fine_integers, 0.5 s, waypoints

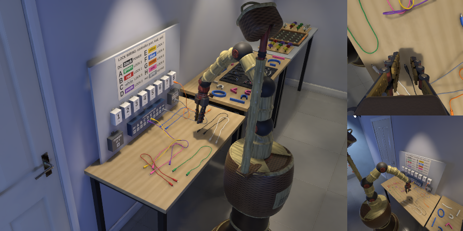R 529 -24 153, 2 13 -99, 100 -9 1, 25. Base. Camera -832 1452 1453, 62 -57 -54, -67 -74 1
52902,-2383,15275,-22502,-20638,-1589,2462,0,0,0

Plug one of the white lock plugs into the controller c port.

45719,-8356,15220,-17344,-25092,-914,2461,-3,1,1
